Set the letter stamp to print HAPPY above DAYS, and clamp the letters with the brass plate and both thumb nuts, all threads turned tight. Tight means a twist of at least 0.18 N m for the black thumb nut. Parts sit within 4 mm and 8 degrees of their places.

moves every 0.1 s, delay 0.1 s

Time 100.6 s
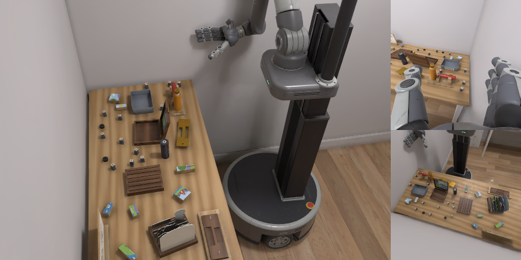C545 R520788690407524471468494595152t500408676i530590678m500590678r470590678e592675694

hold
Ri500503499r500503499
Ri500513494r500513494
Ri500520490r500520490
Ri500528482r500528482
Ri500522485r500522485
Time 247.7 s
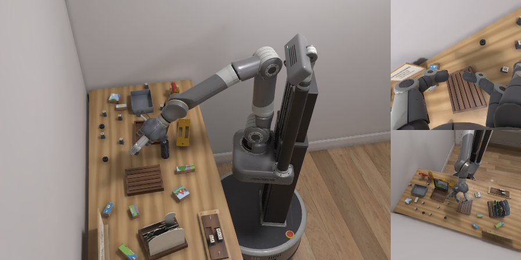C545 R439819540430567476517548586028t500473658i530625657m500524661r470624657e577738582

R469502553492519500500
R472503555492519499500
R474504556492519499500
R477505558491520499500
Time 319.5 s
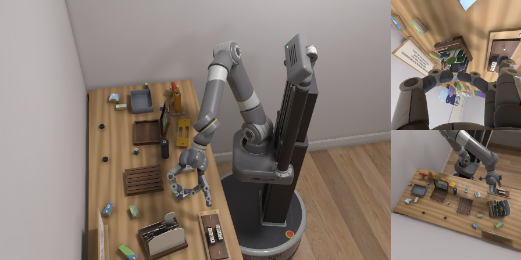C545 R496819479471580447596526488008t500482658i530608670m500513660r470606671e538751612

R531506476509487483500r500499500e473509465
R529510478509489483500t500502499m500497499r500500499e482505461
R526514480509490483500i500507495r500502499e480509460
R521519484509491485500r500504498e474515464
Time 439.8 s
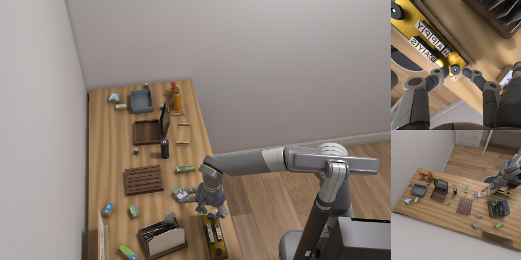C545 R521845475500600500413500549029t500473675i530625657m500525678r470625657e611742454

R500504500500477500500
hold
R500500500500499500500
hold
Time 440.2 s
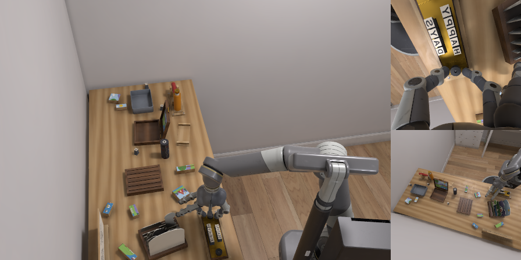C545 R521847476500600500401500515029t500473675i530625657m500525678r470625657e611742455

Rt500501501m500498500
Rt500504501m500495500
R500499499t500504500m500495500
Rt500505500m500495500
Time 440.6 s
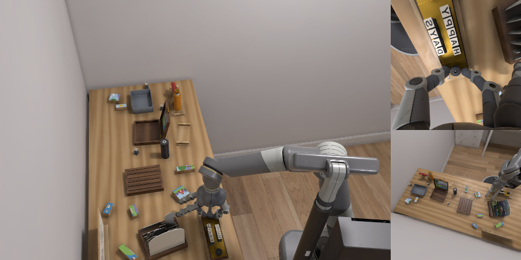C545 R521847476500600500401500516025t500474676i530625657m500522678r470625657e611742455

Rt500502499m500498499
Rt500509497i500496504m500487495r500497502
Rt500516494i500493506m500476490r500494506
Rt500520492i500493506m500471487r500493506
Ri500492506r500492506
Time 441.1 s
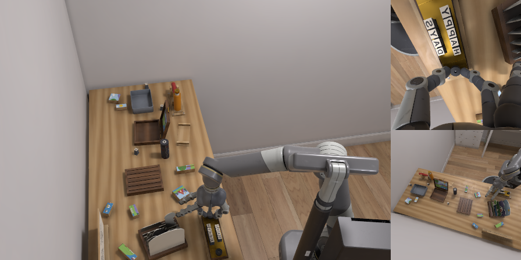C545 R521847475500600500401500516021t500476676i530622659m500520678r470622659e611742455

R500499500500510500500t500520492i500492506r500492506
R500499500500525500500i500492506r500492506
R500499500500537500500i500492505r500492505
R500499500500545500500i500492505r500492505
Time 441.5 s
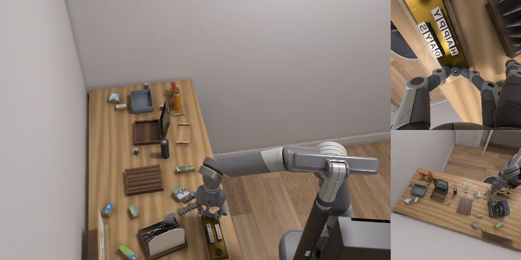C545 R521847475500600500406500533020t500477676i530613667m500520678r470613666e611742455

R500499500500549500500i500492505r500492505
R500499501500550500500i500492505r500492505
R500499500500549500500i500493504m500472487r500492504
R500499500500549500500
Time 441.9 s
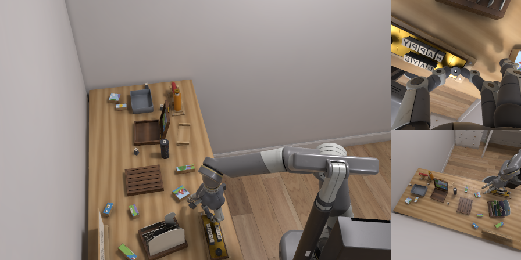C545 R521847475500600500452500588020t500477676i530603673m500520678r470603672e610742453

R500499500500550500500
R500499500500550500500i500498501r500496501
R500499500500549500500
R501499500500549500500
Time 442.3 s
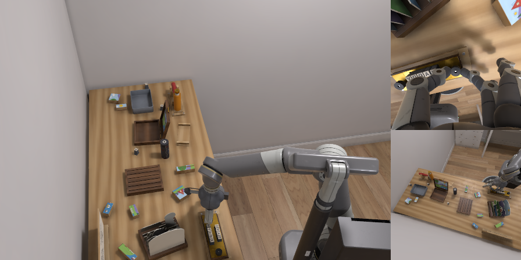C545 R521847475500600500526500597020t500477676i530599675m500520678r470597675e610742452

R501499500500549500500
R500500500500548500500
R500500500500548500500
R501499500500548500500
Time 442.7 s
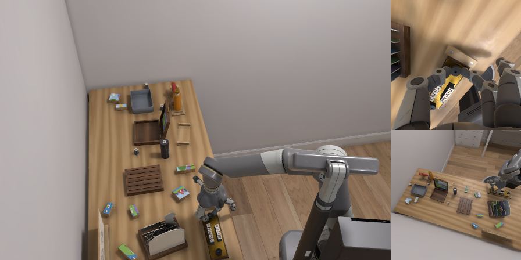C545 R521847475500600500585500553020t500477676i530598675m500520678r470594676e610742451

R501499500501547500500
R500499500501541500500
R500499500500534500500
R500499501500521500500
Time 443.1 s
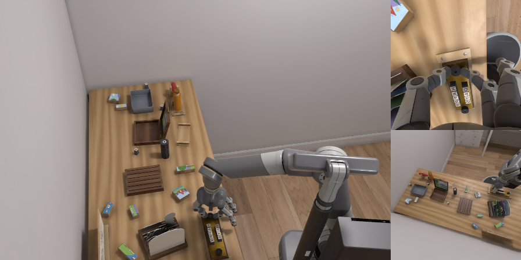C545 R521847475500600500599500486020t500477676i530598675m500520678r470594676e609742450

R500499500500508500500
hold
hold
hold
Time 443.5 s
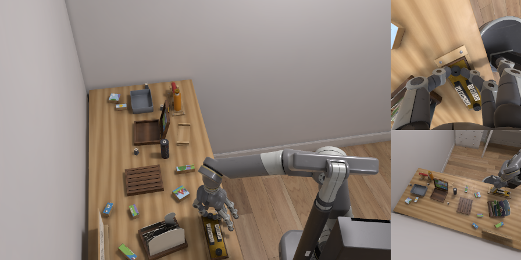C545 R521847475500600500594500467020t500477676i530598675m500520678r470594676e609742450

hold
hold
R501499500
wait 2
Rt500516494i500499500m500475490
Rt500507498m500489497
Rt500499500i500501500m500501500
Rt500498500i500501500m500502500
Rt500497500m500503500
hold
Rt500498500i500501499m500502500r500502499
Rt500499500i500506497r500507497
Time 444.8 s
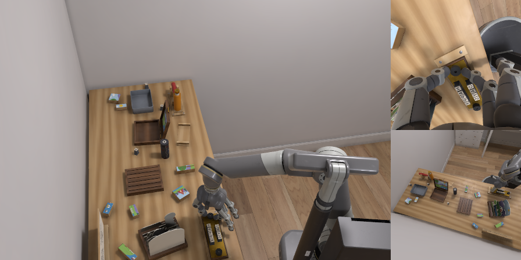C545 R521847475500600500594500467027t500473676i530598675m500523678r470594676e609742450

R500499500500499500500i500515491r500515492
R500497500500488500500i500516490m500501500r500521488
R500494500500474500500i500513491r500519488
R500494500500463500500i500512491r500516489
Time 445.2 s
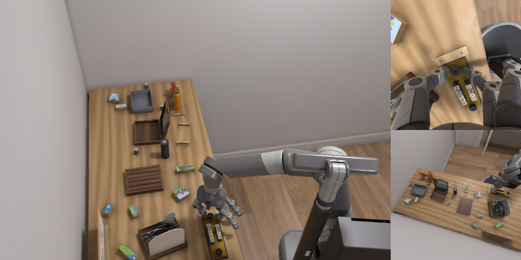C545 R521846475500600500598500480029t500473676i530612667m500525678r470611667e610742450

R500496501500456500500i500510492
R500498501500453500500i500507494r500506495
R501500500500453500500i500504496
R500500500500453500500
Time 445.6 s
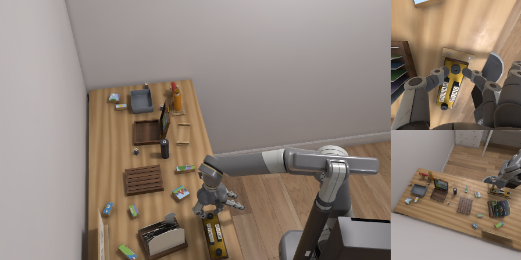C545 R521844475500600500589500546029t500473676i530622659m500525678r470624658e611742451

R500500500500453500500i500504496r500502498
R500500500499453500500
R500500500499453500500
R500500501500453500500
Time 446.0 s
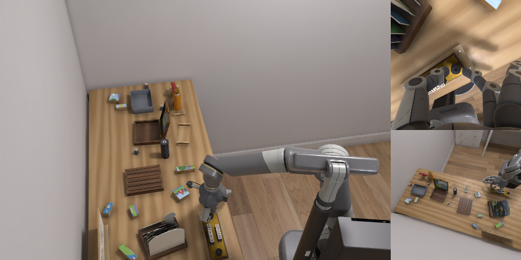C545 R521845475500600500536500593029t500473676i530621660m500525678r470623659e611742452

R500500500500452500500
R500500499500451500500
R500500500500451500500e500500499
R500500500500451500500
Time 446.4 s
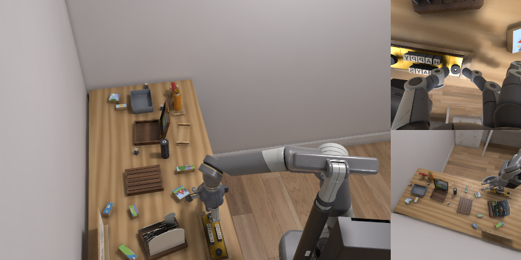C545 R521845475500600500463500593029t500473676i530622660m500525678r470623659e611742453

R500500499500451500500
R500502500500451500500
R500504500500456500500
R500506500500464500500
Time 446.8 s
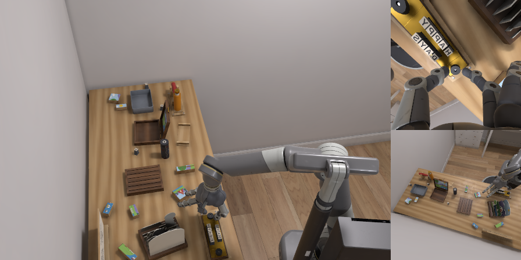C545 R521845475500600500409500542029t500473676i530622660m500525678r470623659e611742454

R500504500500478500500
R500501500500492500500
hold
hold
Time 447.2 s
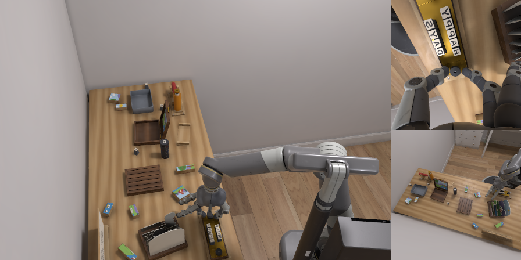C545 R521847475500600500401500516029t500473676i530622660m500525678r470623659e611742455

R501500501t500506500i500503497m500494500r500502498
R501500501500503500500
R501500501500515500500m500494500
R500500500500528500500t500501499m500498499
R500500500500539500500t500508497i500502498m500488495r500501499
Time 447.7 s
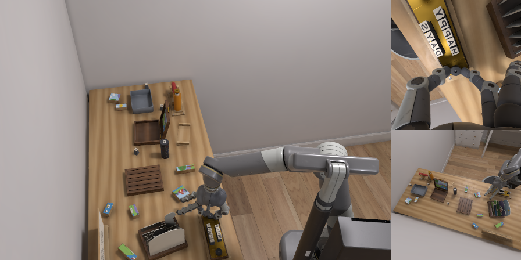C545 R521847476500600500405500531022t500476677i530621661m500522679r470622659e611742455

R500500501500546500500t500515494i500499501m500477490r500497502
R500500501500549500500t500520492i500495504m500471487r500493505
R500499500500550500500i500493505r500492506
R500499500500550500500t500520492i500492506r500495504
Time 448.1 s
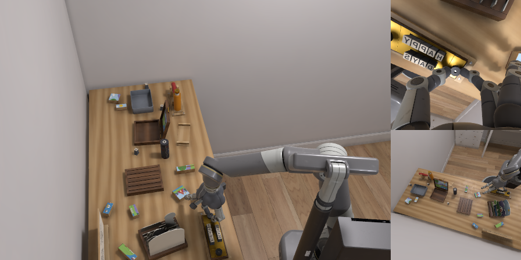C545 R521847476500600500448500586019t500477676i530617664m500519677r470614666e610742454

R500499500500549500500i500492506r500498501
R501499500500549500500i500492505
R501500501501549500500i500495503r500499500
R500499501501549500500i500498501r500495503
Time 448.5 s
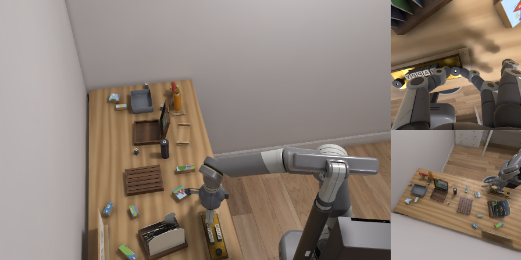C545 R521847476500600500522500598019t500477676i530607671m500519677r470609669e610742452

R500499501500550500500i500496502r500493504
R501500501500550500500
R501499501500548500500i500495503r500495503
R500499501500547500500i500495502r500496502
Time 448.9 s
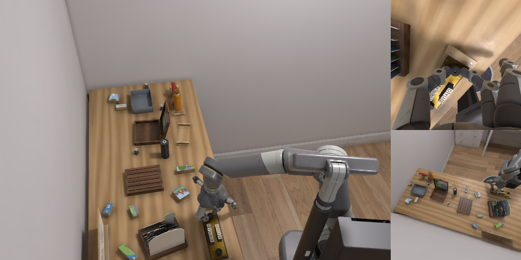C545 R521847475500600500583500555018t500477676i530603673m500519677r470603673e610742451

R500500501500547500500
R501499501500546500500
R501499501501540500500i500496502r500498501
R501500501501531500500
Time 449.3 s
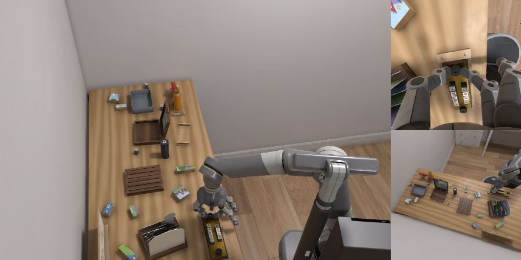C545 R521847475500600500599500488018t500477676i530598675m500519678r470599675e610742450

R501499501500516500500
R501499501500505500500
hold
hold
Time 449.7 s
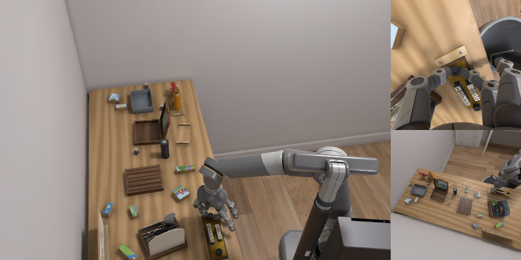C545 R521847475500600500594500467018t500477676i530595676m500519678r470598675e610742449

Rt500514495m500481492r500499500
Rt500504499m500494498
Rt500499500m500501500r500501500
Rt500498500m500502500r500501500
Rt500497500m500503500
Rt500497500
hold
R500500500i500504498m500502500r500503498
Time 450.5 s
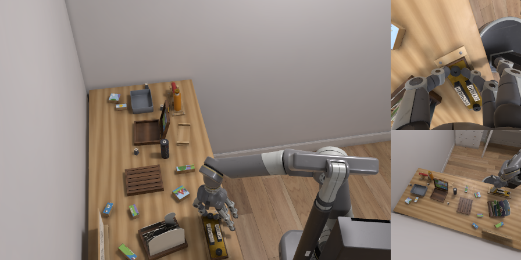C545 R522847476500600500594500467026t500473676i530595676m500523678r470598675e610742449

R500499500500496500500i500516491r500514492
R500497500500484500500i500522487r500520487
R500494500500471500500i500521486m500501500r500519486
R500495500500460500500i500514489r500513489
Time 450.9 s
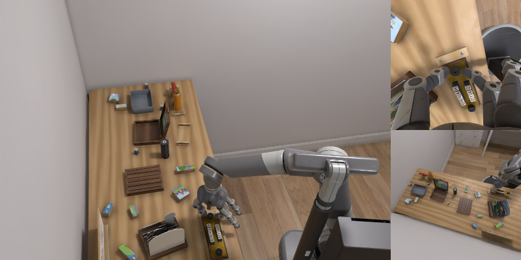C545 R522846476500600500599500483029t500473676i530612667m500524678r470613667e610742450

R500497500500455500500i500509493r500509493
R500498500500453500500i500506495
R500499500500453500500r500503498
R500500500500453500500
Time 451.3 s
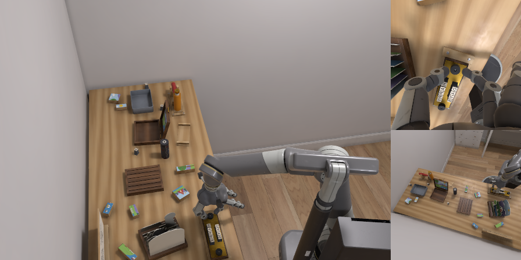C545 R521845476500600500586500550029t500473676i530624658m500525678r470624657e611741450

R500500501500453499500
R500500500500452499500
R500500500499452500500
R500500500499451500500
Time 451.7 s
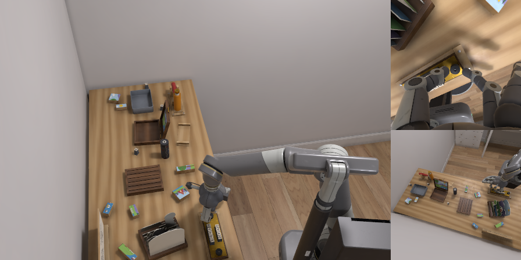C545 R521845476500600500530500595029t500473676i530624657m500525678r470625657e611742452

R500500500500450500500e500500499
R500500500500451500500
R500499499500451500500
R500500500500451500500
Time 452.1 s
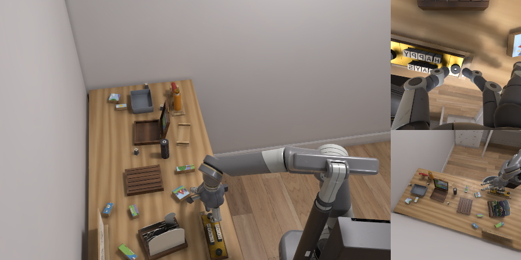C545 R521845476500600500456500590029t500472676i530624657m500525678r470625657e611742452

R500502500500451500500
R500504500500452500500
R500505500500459500500
R500505499500469500500
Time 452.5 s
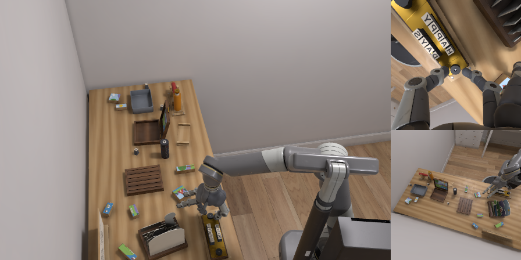C545 R521846476500600500407500536029t500472676i530624657m500525678r470625657e611742454

R500503500500484500500
R500500500500495500500
hold
hold
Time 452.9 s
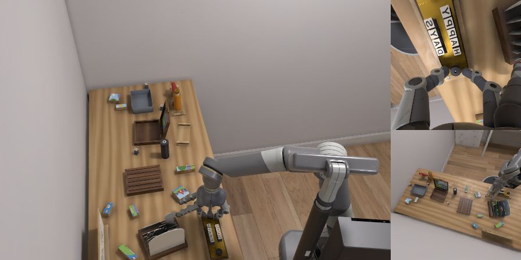C545 R521847475500600500401500515029t500473676i530624657m500525678r470625657e611742455

R500500501t500506500m500495500
R500500501500503500500
R500500501500515500500m500495500
R500500500500529500500t500501500m500495500
R500500500500540500500t500504499m500495499
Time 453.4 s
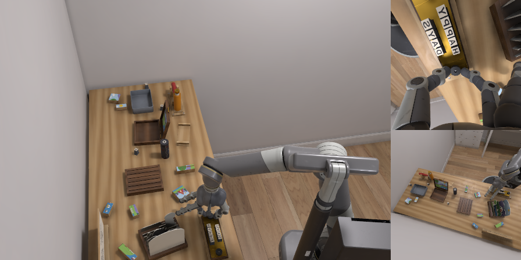C545 R521847476500600500403500525022t500476676i530624657m500521678r470625657e611742455

R500500500500546500500t500512496i500495504m500485494r500497503
R500500500500549500500t500519493i500493506m500476489r500493506
R500500500500550500500t500521491i500493506m500473487r500491508
R500499500500549501500t500521491i500492506m500472487r500492507
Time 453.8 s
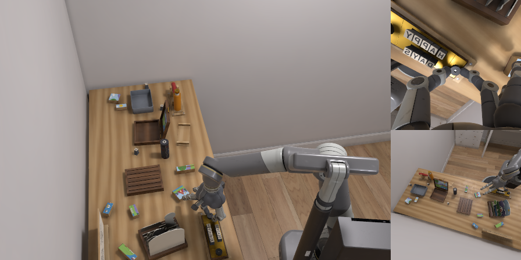C545 R521847476500600500441500580019t500477676i530621660m500519678r470622659e610742453

R500499500500549501500i500492506r500492506
R500499501500549500500i500492506r500492506
R500499501500549500500t500520492i500492505r500494504
R500499501501550500500i500492505r500495504
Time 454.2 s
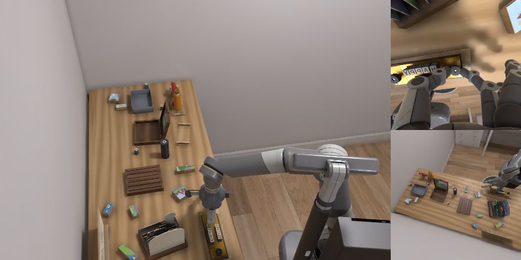C545 R522847476500600500513500599018t500478676i530612667m500519677r470612667e610742452

R500499501501550500500i500492505r500497502
R500499502500549500500i500492504r500497502
R500499502500548500500
R500499502500548500500
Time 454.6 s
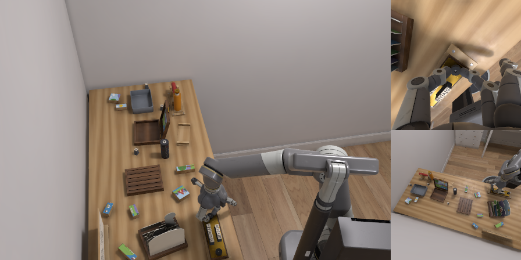C545 R521847475500600500578500563018t500478676i530603673m500519677r470607671e610742451

R501499502500547500500i500495502
R501499502501545500500
R501499502501540500500
R501499502500531500500
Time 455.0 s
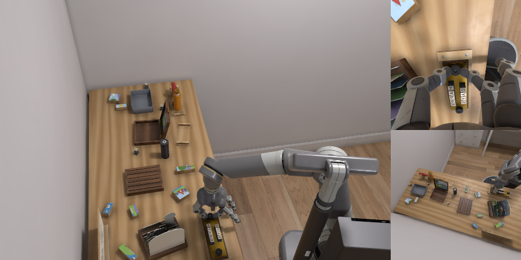C545 R521847475500600500600500496018t500478676i530596675m500519678r470606672e610742450

R501499502500517500500
hold
hold
Rt500519492m500474488
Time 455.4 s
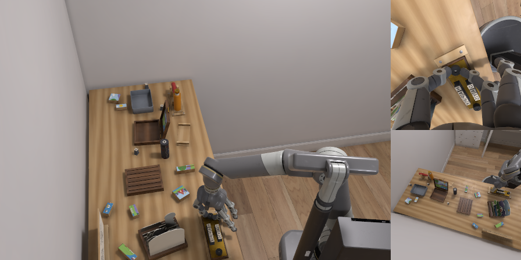C545 R521847475500600500594500467018t500478676i530595676m500519678r470606672e610742449

Rt500509497m500487495
Rt500499500m500500501
Rt500498500m500501500
Rt500497500m500502500
R501500502t500497500m500503499
Rt500497500
Ri500502499m500503500r500501499
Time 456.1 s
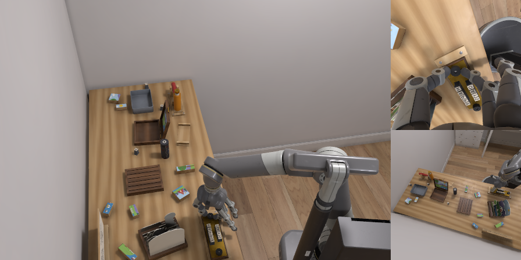C545 R521847476500600500594500467024t500475676i530595676m500522678r470606672e610742449

Ri500515492r500510493
R500498500500491500500i500517491r500514490
R500495500500477500500i500516490r500514489
R500494500500465500500i500515489
